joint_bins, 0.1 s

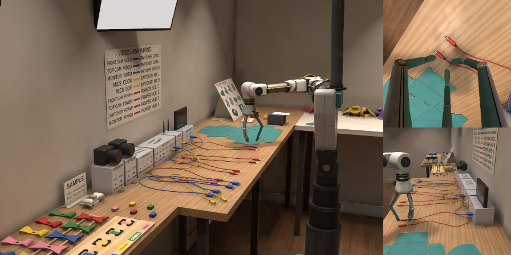R joints 88 77 -89 121 88 -89 30, 470 -399 49, -3 -1 -100, 97 24 -3, 41, tips 0 -41 200, 18 10 199, -17 10 199. Torso joints 340. Base. Camera -154 2176 717, 35 -91 -22, -93 -36 0

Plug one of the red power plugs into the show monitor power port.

128 128 128 128 128 128 128 60 128 128 128 128 128 128 128 128 128 128 128 128 128
